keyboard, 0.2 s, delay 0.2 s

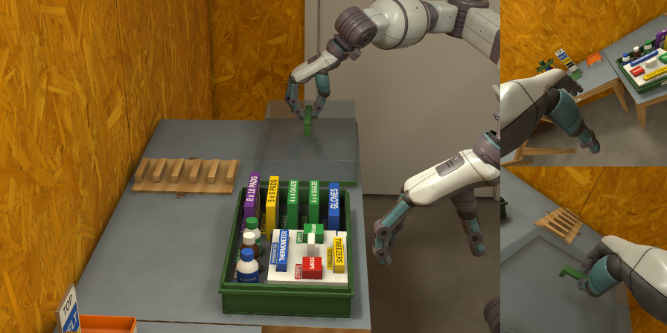R 135 793 1942, 0 100 0, -99 0 11, 12, tips 21 43 152, 29 75 154, 6 76 154. L 256 641 1019, 0 100 0, 100 0 5, 119, tips 21 14 152, 30 -130 154, 6 -130 154. Base. Camera 913, -1 44 90, 100 2 0

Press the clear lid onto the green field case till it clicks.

R> r4 x12
